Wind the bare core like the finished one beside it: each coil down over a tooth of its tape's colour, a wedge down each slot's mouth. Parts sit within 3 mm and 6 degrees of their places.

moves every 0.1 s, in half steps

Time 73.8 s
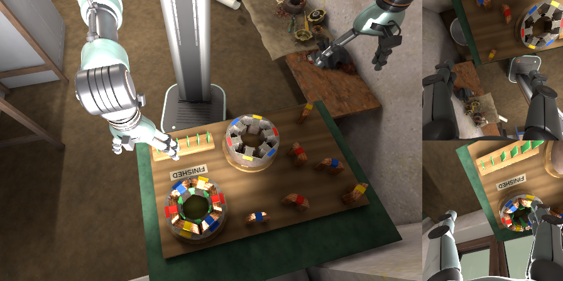C563 R460627308500600500600500495126t500425646i512574647m488574647e438560384 L588604359500600500400500505126t500575645i512426647m488426647e610530435

R498498504 L499496506
L497496506
L493500505500498502500
L485502505499494506500
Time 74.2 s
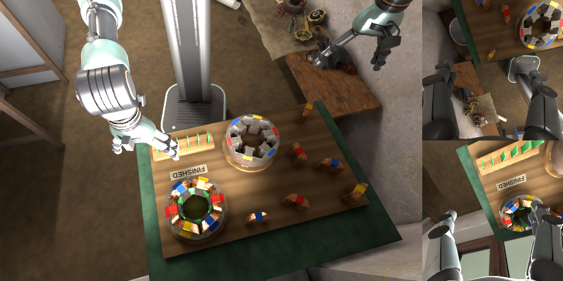C563 R460627308500600500600500495126t500425646i512574647m488574647e438560384 L587604359499600500400499504126t500575645i512426647m488426647e610532435

L477504506499488512500
L469506505498484516500
L461508506498480520500
L451510505500476524500
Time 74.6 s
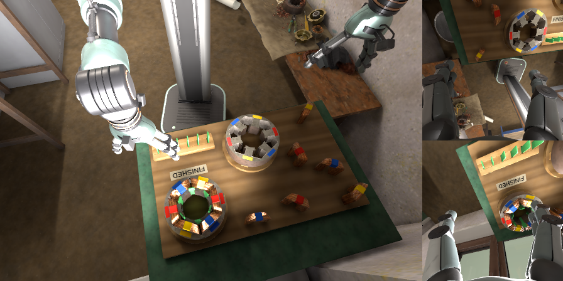C563 R460627308500600500600500495126t500425646i512574647m488574647e438560384 L580606359487599499401487491126t500575645i512426647m488426647e610530435

L445510504501470528500
L437508504502464534500
L435504503504458537500
L432502501508452539500
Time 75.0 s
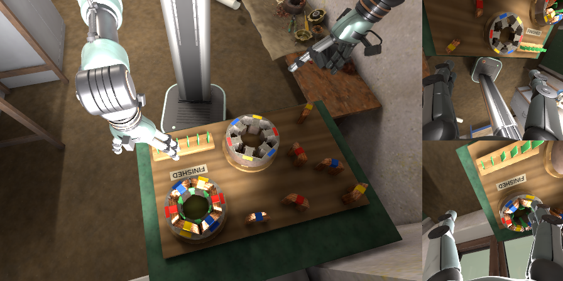C563 R460627308500600500600500495126t500425646i512574647m488574647e438560384 L566608359463593494414464464126t500575645i512426647m488426647e610531435

L430498497512446543500
L432492493515442546500
L437488487519438548500
L444486482523432551500
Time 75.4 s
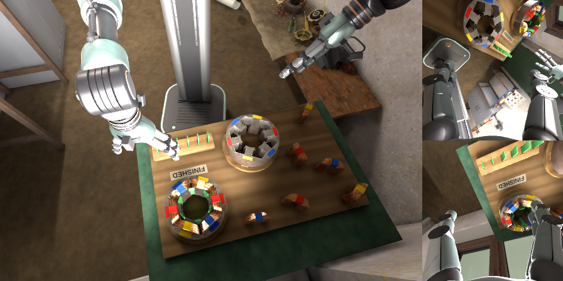C563 R460627308500600500600500495126t500425646i512574647m488574647e438560384 L552607356439577483455448428126t500575645i512426647m488426647e609534437

L454484479529426553500
L464484474535422554500
L477484467538418556500
L490480457540414562500
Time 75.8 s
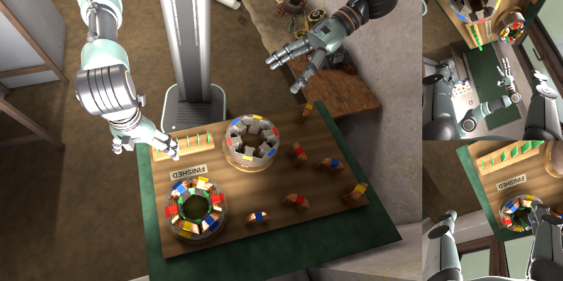C563 R460627308500600500600500495126t500425646i512574647m488574647e438560384 L545603348428557460524467409126t500575645i512426647m488426647e609535439

L502472442537412566500
L511460431531412568500
L519452430525414569500
L531456435525414573500
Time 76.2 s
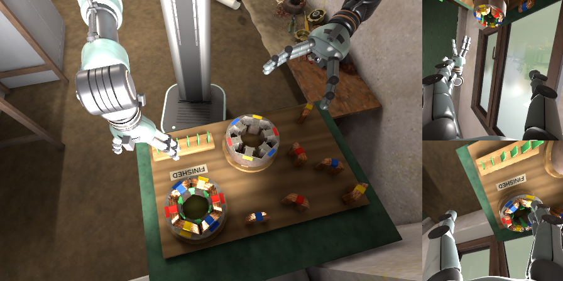C563 R460627308500600500600500495126t500425646i512574647m488574647e438560384 L549595332441535427580515442126t500575645i512426647m488426647e608542444

L542468448527420573500
L548482461528422575500
L551498473530424578500
L547514489534426578500
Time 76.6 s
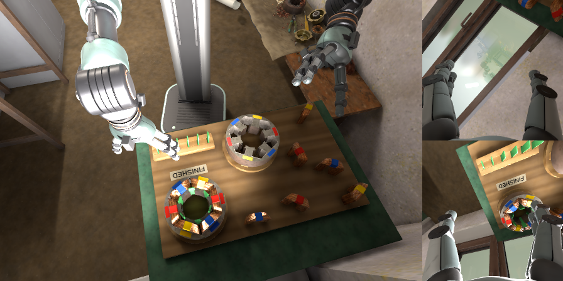C563 R460627308500600500600500495126t500425646i512574647m488574647e438559384 L560593323472530409573568500126t500575645i512426647m488426647e604552448

L542528502536430578500
L535540514537434574500
L540556522539434568500
L551572531542436557500
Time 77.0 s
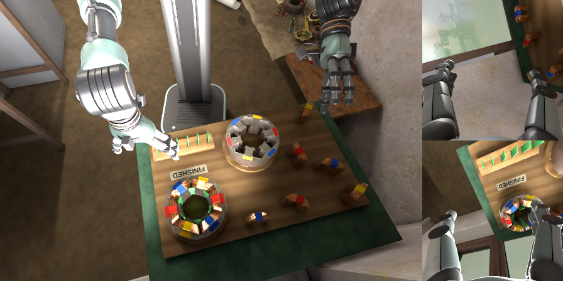C563 R460627308500600500600500495126t500425646i512574647m488574647e438559384 L569604326497549413518586548126t500575645i512426647m488426647e600560450

L566584541547436549500
L573590552550438541500
L566584561549440535500
L555576570547444533500
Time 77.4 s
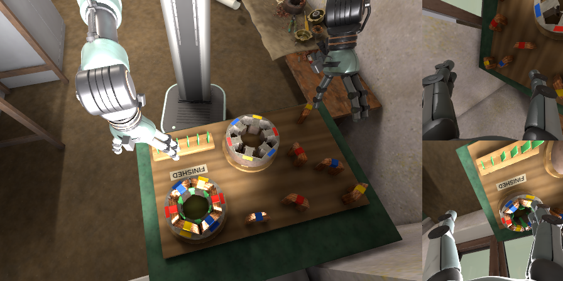C563 R460627308500600500600500495126t500425646i512574647m488574647e438559384 L584624337513578439467562571126t500575645i512426647m488426647e598562449

L541566573545448531500
L529554573544452527500
L517540570540458524500
L509532565536462522500
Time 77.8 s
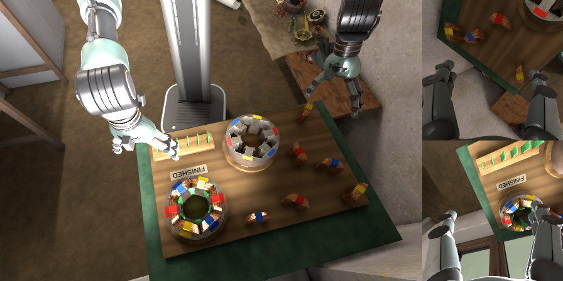C563 R460627308500600500600500495126t500425646i512574647m488574647e438559384 L590636353511595470433530568126t500575645i512426647m488426647e598562447

L504524559532466519500
L498518554529470515500
L497512548525476513500
L494506540521482512500
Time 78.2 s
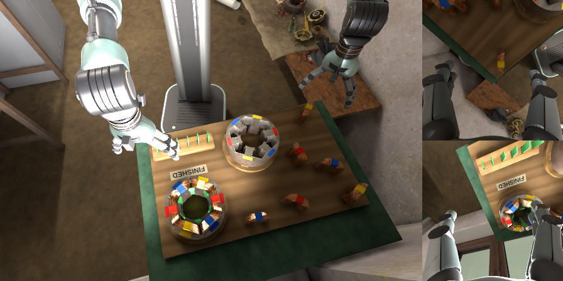C563 R460627308500600500600500495126t500425646i512574647m488574647e438559384 L590640364504600491418508556126t500575645i512426647m488426647e598563446

L495502530517486510500
L494500521513488507500
L494500516508492505500
L497498510
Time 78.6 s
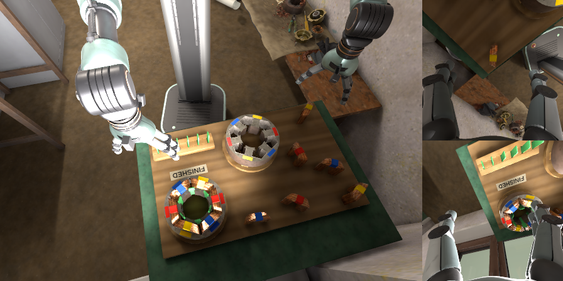C563 R460627308500600500600500495126t500425646i512574647m488574647e438559384 L589641368500600500414500550126t500575645i512426647m488426647e598563445

hold
hold
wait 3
L498496504
L498494504
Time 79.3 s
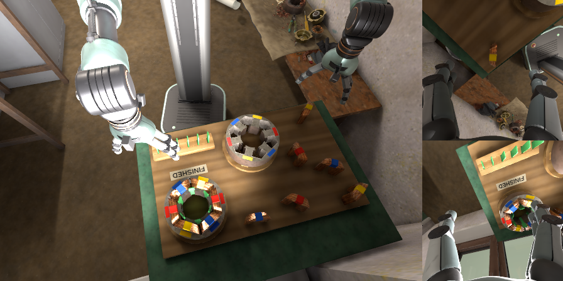C563 R460627308500600500600500495126t500425646i512574647m488574647e438559384 L589641368500600500414500551126t500575645i512426647m488426647e598563445

hold
hold
hold
L498506504t500492500i500509500m500509500
L498520504t500488500i500512500m500512500
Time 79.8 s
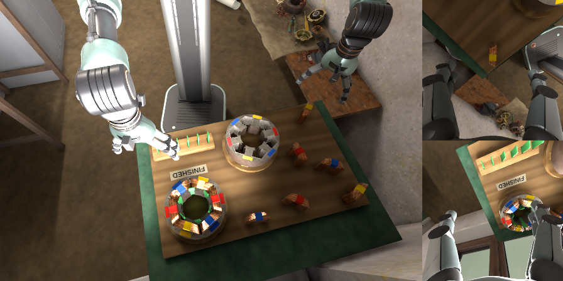C563 R460627308500600500600500495126t500425646i512574647m488574647e438559384 L589642368500600500414500551123t500571646i512431647m488431647e598563446

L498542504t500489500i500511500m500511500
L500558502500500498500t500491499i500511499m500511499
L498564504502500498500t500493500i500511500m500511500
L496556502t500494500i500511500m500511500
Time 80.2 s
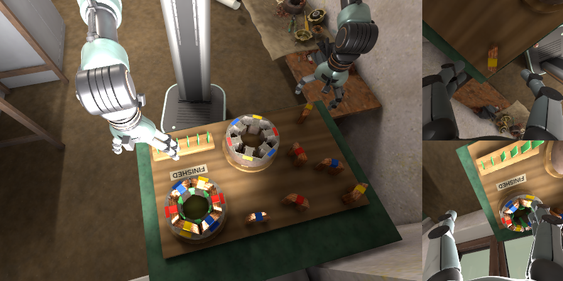C563 R460627308500600500600500495126t500425646i512574647m488574647e438559384 L589654369500600501414499551096t500559646i512446647m488446647e590574446

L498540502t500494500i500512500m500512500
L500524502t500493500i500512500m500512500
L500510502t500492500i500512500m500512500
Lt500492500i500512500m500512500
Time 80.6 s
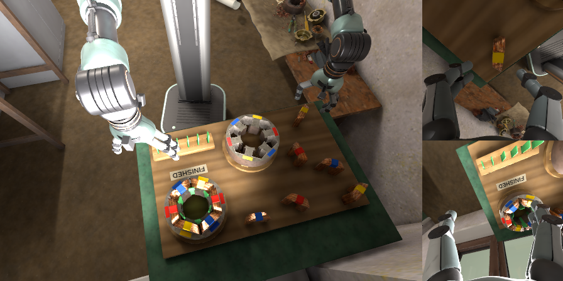C563 R460627308500600500600500495126t500425646i512574647m488574647e438559384 L589659369500600501414500551074t500551646i512459647m488459647e586578445

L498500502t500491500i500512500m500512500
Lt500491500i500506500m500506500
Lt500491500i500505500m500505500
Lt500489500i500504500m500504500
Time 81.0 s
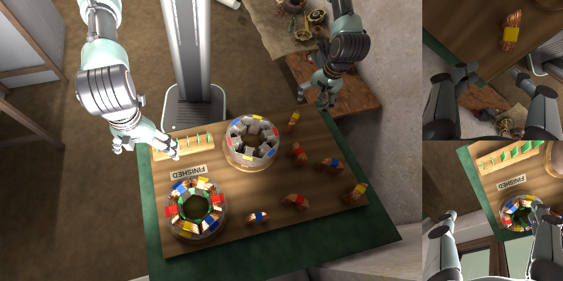C563 R460627308500600500600500495126t500425646i512574647m488574647e438559384 L589660369500600501414500551055t500540646i512468647m488468647e585579445

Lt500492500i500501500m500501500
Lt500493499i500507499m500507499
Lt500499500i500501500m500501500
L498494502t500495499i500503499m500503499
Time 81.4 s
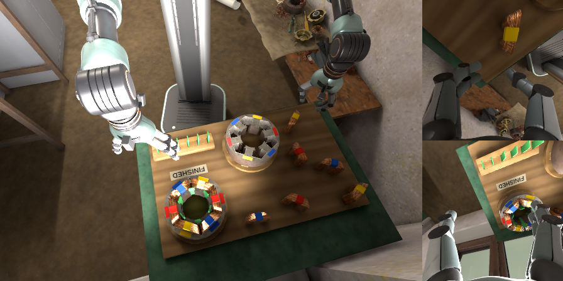C563 R460627308500600500600500495126t500425646i512574647m488574647e438559384 L589659369500600501414500551044t500533645i512472646m488472646e585579445

L492486499t500485497i500509498m500509498
L485482492t500499500i500501500m500501500
L472482483t500502501i500497501m500497501
L458488474498502500500
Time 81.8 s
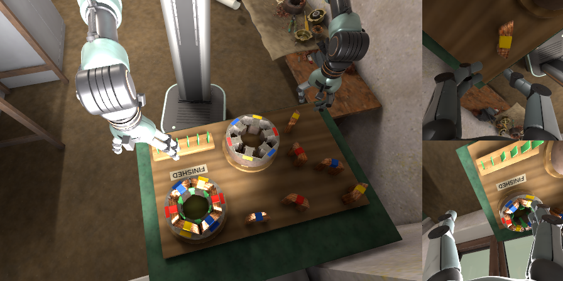C563 R460627308500600500600500495126t500425646i512574647m488574647e438559384 L585657366500600501414500551039t500529645i512473646m488473646e584579444

L453496469
L455502471500502500500
L470508483
L485512492
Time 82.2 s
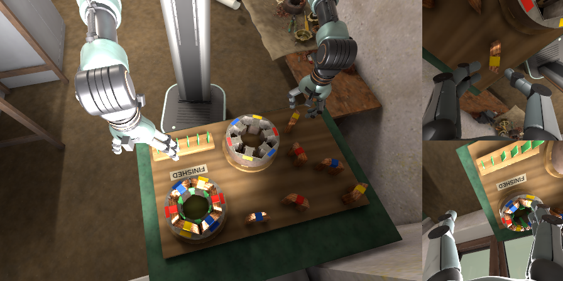C563 R459627308500600500600500495126t500425646i512574647m488574647e438559384 L578658361500600501414500552042t500530646i512471647m488471647e576586439

L496510500
L498504502
hold
hold
hold
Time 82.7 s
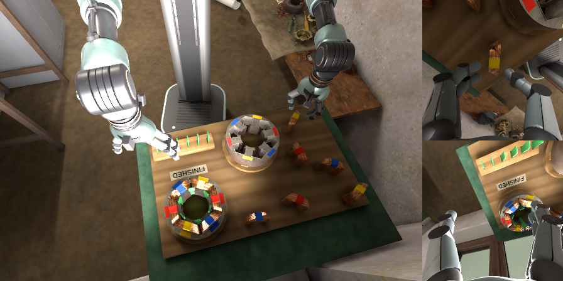C563 R460627308500600500600500495126t500425646i512574647m488574647e438559384 L577659361500600500414500552042t500530646i512471647m488471647e575587439

L494500497
L492500495
L494500497
hold
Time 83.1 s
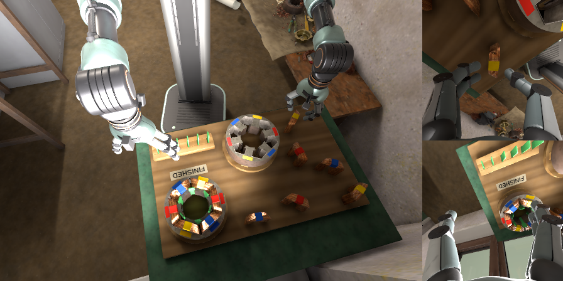C563 R460627308500600500600500495126t500425646i512574647m488574647e438559384 L577660360500600500414500552042t500530646i512471647m488471647e574587438

hold
hold
L496502502t500495500i500505500m500505500
L492510499
L492520497t500495500i500505500m500505500
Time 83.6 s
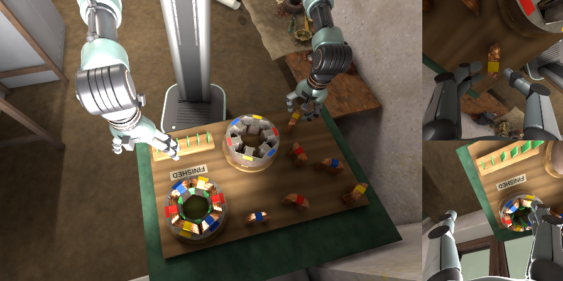C563 R460627308500600500600500495126t500425646i512574647m488574647e438559384 L576661359500600500414500552035t500527646i512474647m488474647e573588438

L494524497t500495500i500505500m500505500
L498520500t500495500i500505500m500505500
L498514502t500495500i500505500m500505500
L498506502t500495500i500505500m500505500
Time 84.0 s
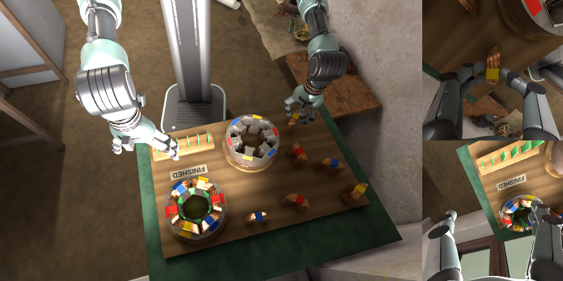C563 R460627308500600500600500495126t500425646i512574647m488574647e438559384 L575666359500600500414500552024t500521646i512480647m488480647e570589436

L500502502t500495500i500505500m500505500
Lt500495500i500505500m500505500
Lt500499500i500502500m500501500
Lt500495498i500503499m500503499
Lt500491496i500506497m500506497
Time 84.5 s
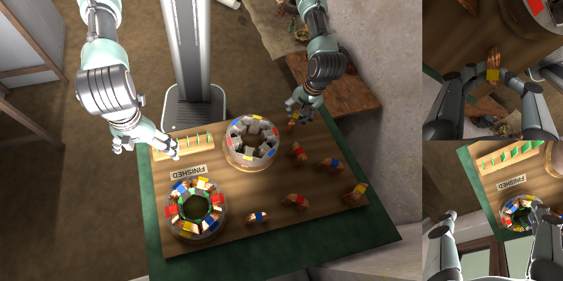C563 R460627308500600500600500495126t500425646i512574647m488574647e438559384 L576667359500600500414500552018t500518646i512483647m488483647e570590436

Lt500488495i500508496m500509496
Li500508497m500508497
L498496504m500509497
L498490504
L498478502500502500500
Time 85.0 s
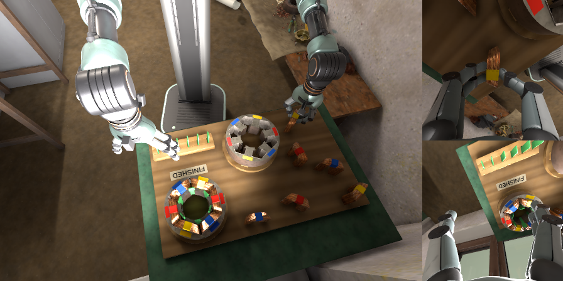C563 R460627308500600500600500495126t500425646i512574647m488574647e438559384 L576666359500600500414500552016t500517645i512484646m488484646e570590437

L496456500498516500500
L492436499498532500500
L486426501500544500500
L480424500500550498500
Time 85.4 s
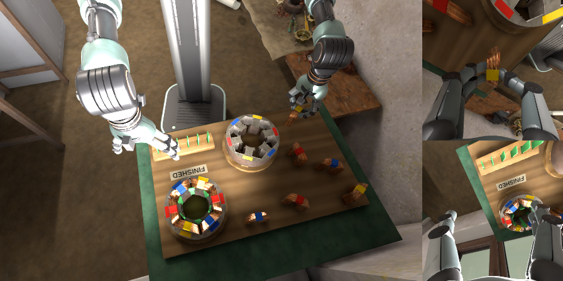C563 R460627308500600500600500495126t500425646i512574647m488574647e438559384 L574653359500600500430500571016t500517645i512484646m488484646e574587438

L472430497500552500500
L466440497500550500500
L458454494498544500500
L450466493498542500500
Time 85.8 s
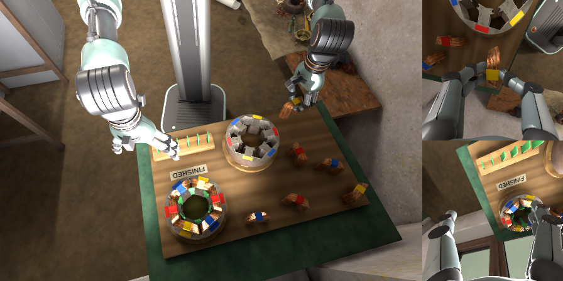C563 R460627308500600500600500495126t500425646i512574647m488574647e438559384 L566642357500600499459501591016t500517645i512484646m488484646e575587438

L441474492500548500500
L431484491500554500500
L413492487498564500500
L403498486498570500500
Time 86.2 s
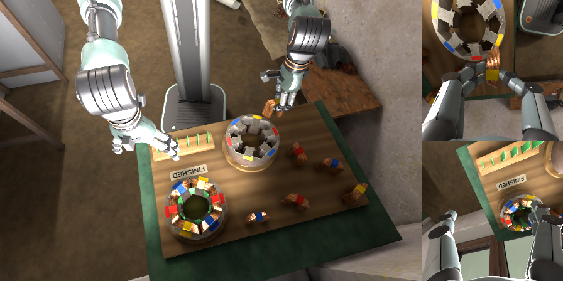C563 R460627308500600500600500495126t500425646i512574647m488574647e438559384 L551640355500600498500502600016t500517645i512484646m488484646e561593435

L417504487498562500500
L439512492500546500500
L468520497500524500500
L490522501
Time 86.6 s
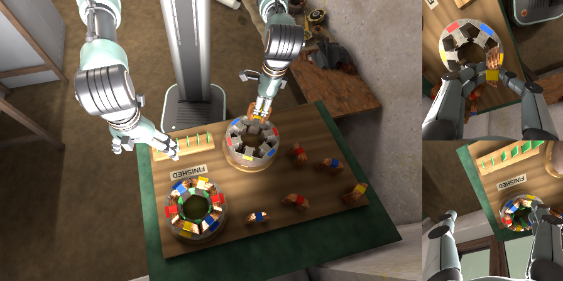C563 R459627308500600500600500495126t500425646i512574647m488574647e438559384 L539644353499600498528502596016t500517645i512484646m488484646e546598433

L500516504
L500506502
hold
hold
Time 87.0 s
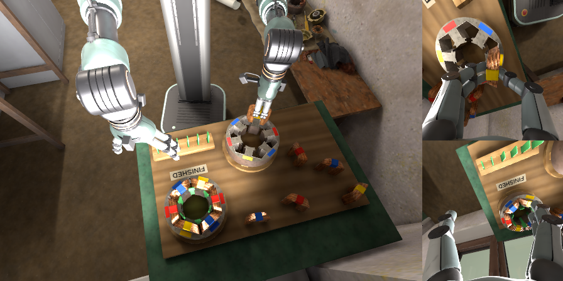C563 R460627308500600500600500495126t500425646i512574647m488574647e438559384 L540646353499600498528502596016t500517645i512484646m488484646e545598433

hold
hold
L500498504
hold
L498502504
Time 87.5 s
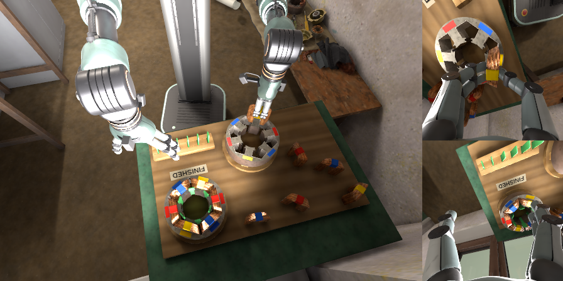C563 R460627308500600500600500495126t500425646i512574647m488574647e438559384 L540646353499600498528502596016t500517645i512484646m488484646e545598433

L498504504
L498506504
L498508502
L496518500500500496500
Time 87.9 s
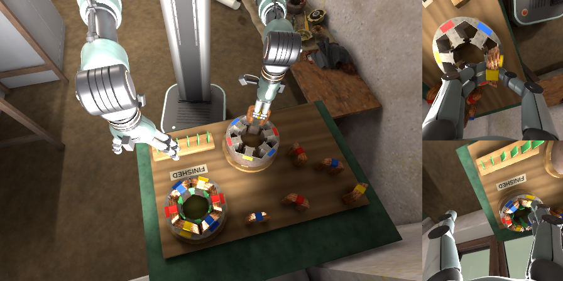C563 R460627308500600500600500495126t500425646i512574647m488574647e438559384 L540648353499600498528502596016t500517645i512484646m488484646e545598434

L496530500501500494500
L496536502500500496500
L496540502
L498536502
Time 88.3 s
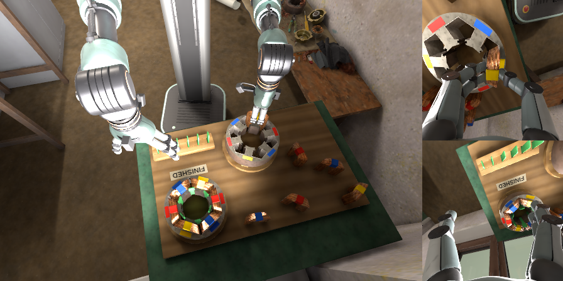C563 R460627308500600500600500495126t500425646i512574647m488574647e438559384 L539657353502600499528501596016t500517645i512484646m488484646e542599434

L500526502
L500516502
L498506502
L498498502
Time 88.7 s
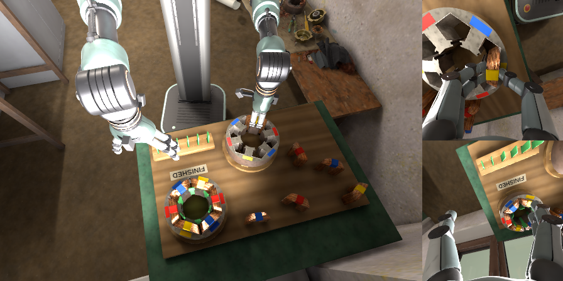C563 R460627308500600500600500495126t500425646i512574647m488574647e438559384 L539661353502600499528501596016t500517645i512484646m488484646e541599433

hold
hold
Lt500495498i500504499m500504499
Lt500499500i500501500m500501500
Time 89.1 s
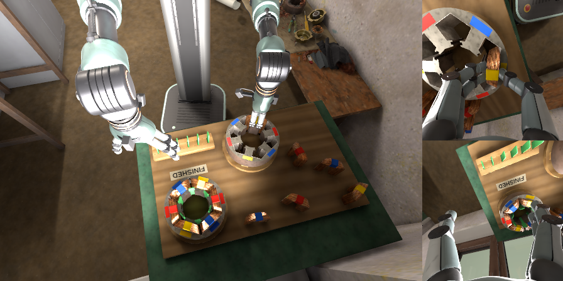C563 R460627308500600500600500495126t500425646i512574647m488574647e438559384 L539661353502600499528501596017t500517645i512483647m488483647e541599434

L498490502t500502500i500499500m500499500
L498482502t500503500i500497500m500497500
L498468502t500503500i500496500m500496500
L500458504t500505500i500495500m500495500
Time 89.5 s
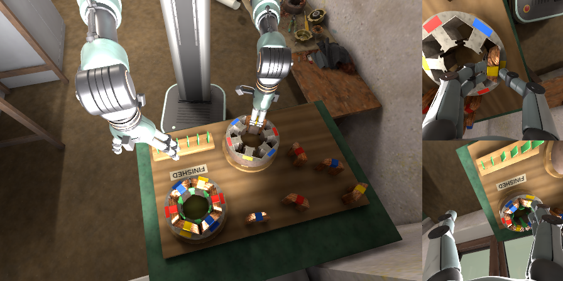C563 R460627308500600500600500495126t500425646i512574647m488574647e438559384 L539657353502600498528501596024t500521646i512480647m488480647e541599434

L500460502i500496500m500496500
L500472502
L498484502
hold
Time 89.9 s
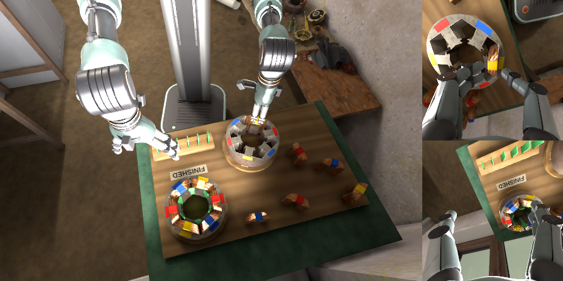C563 R460627308500600500600500495126t500425646i512574647m488574647e438559384 L539652353502600498528501596030t500524646i512477647m488477647e542599433

hold
hold
B500501496
B501505485
B503510468
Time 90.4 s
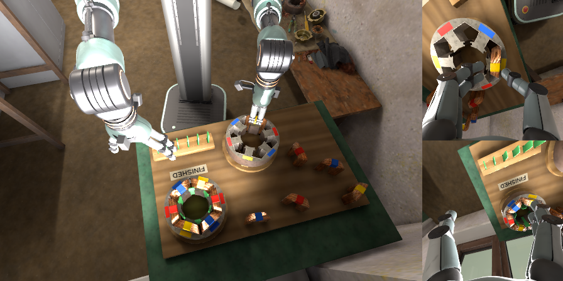C563 R456627308500600500600500492126t500425646i512574647m488574647e437559385 L537652351502600498531501595030t500524646i512477647m488477647e542599432

B505515452
B507518441
B508520434
B508522430
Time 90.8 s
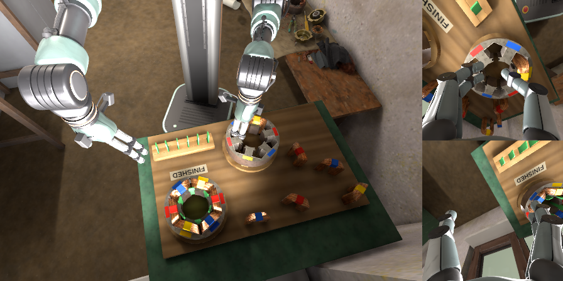C563 R436627310500600500597500474126t500425646i512574647m488574647e431559388 L523652337501600498547501588030t500524646i512477647m488477647e543599417

B507521433
L500496504 B507518439
B505514450
B504511463
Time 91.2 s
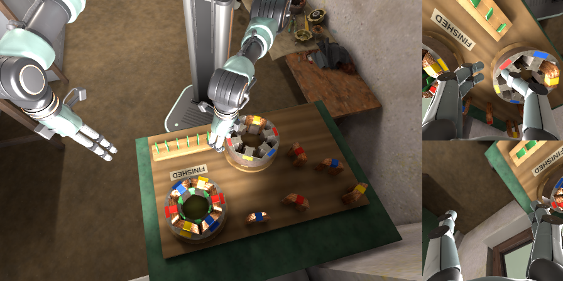C563 R418628315500600500591500459126t500425646i512574647m488574647e426559393 L509652327501600498561501579030t500524646i512477647m488477647e541599402

B502506479
hold
hold
hold
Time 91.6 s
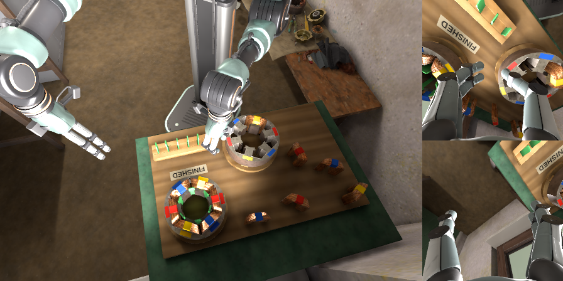C563 R415627316500600500590500457126t500425646i512574647m488574647e425559395 L506652326501600498563501578030t500524646i512477647m488477647e540599399

hold
hold
hold
L500488500500498500500t500506500i500494500m500494500
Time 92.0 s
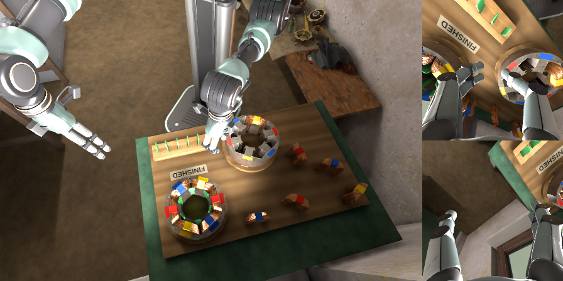C563 R415628316500600500590500457126t500425646i512574647m488574647e425559394 L506652326501600498563501578031t500524646i512477647m488477647e540599399

L502474500500496500500
L507462491500490500500
L512458479500482500500
L520462466500478500500
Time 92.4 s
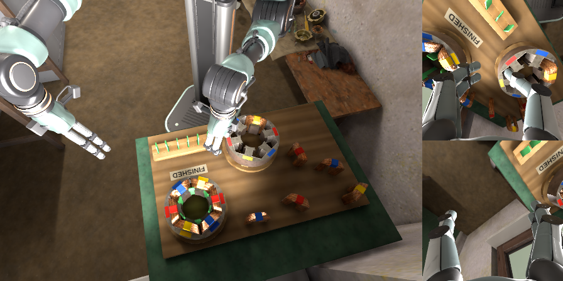C563 R415627316500600500590500457126t500425646i512574647m488574647e425559394 L508644323501600498555501583042t500530646i512471647m488471647e542598395

L527470455500476500500
L534476441502472500500
L539482430502468500500
L544488424500466500500
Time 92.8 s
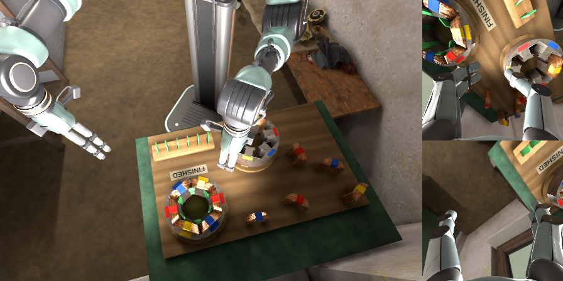C563 R415627316500600500590500457126t500425646i512574647m488574647e425559394 L516640309501600500536500593042t500530646i512471647m488471647e547593383

L544494424500466502500
L544496422498466502500
L544496422498466500500
L544496420500464500500
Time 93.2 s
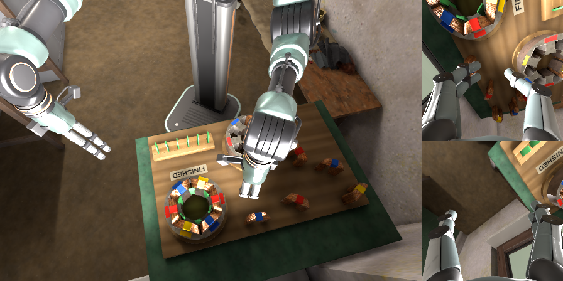C563 R415627316500600500590500457126t500425646i512574647m488574647e425559395 L525640291500600500511500599042t500530646i512471647m488471647e549586370

L542498424500466500500
L542500426498468500500
L537504437498472500500
L524506458498480500500
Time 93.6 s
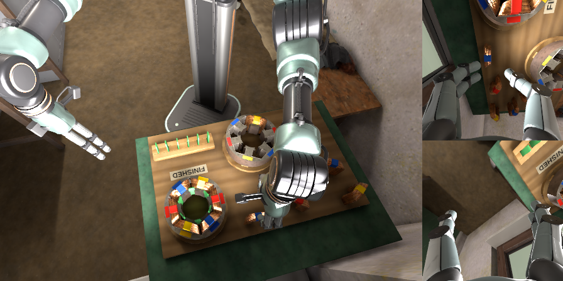C563 R415628315500600500590500457126t500425646i512574647m488574647e425559395 L534641276500600500488500599042t500530646i512471647m488471647e545575356

L512508479498490500500
L505506494500496500500
L500504502
hold
